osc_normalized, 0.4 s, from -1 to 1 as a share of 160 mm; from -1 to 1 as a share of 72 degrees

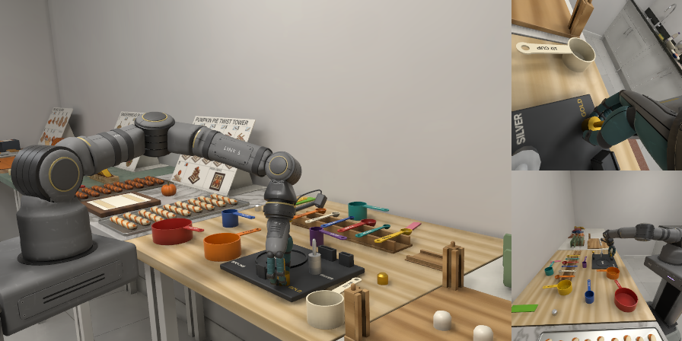R 341 -342 33, 21 5 -98, -95 -24 -21, 20, tips 12 23 104, 18 55 105, 3 55 106. Base. Camera -470 -929 444, 77 61 -19, 61 -79 -6

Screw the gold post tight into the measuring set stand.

[-0.005, 0.004, -0.003, 0.001, 0.004, -0.628, 0.88, 0.008, 0.001, 0.000, -0.002, -0.008, -0.001, 0.000, 0.000, 0.000, 0.000, 0.000, 0.000]
